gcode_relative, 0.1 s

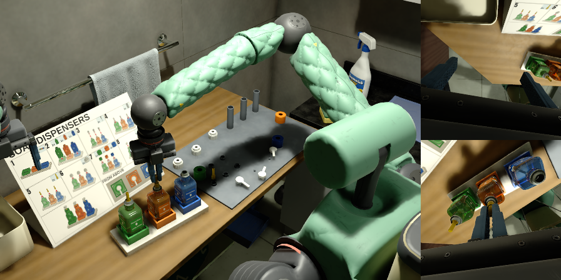R 531 228 1002, 0 0 -100, -28 -96 0, 7. L 598 557 1137, 0 0 -100, 0 -100 0, 110. Camera -268 643 1776, 64 -48 -59, -60 -80 -1

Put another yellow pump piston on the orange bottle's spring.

T1 G91 G1 X-0.1 Y-0.3 Z-2.5 A0.0 B0.0 C0.0 S4.2
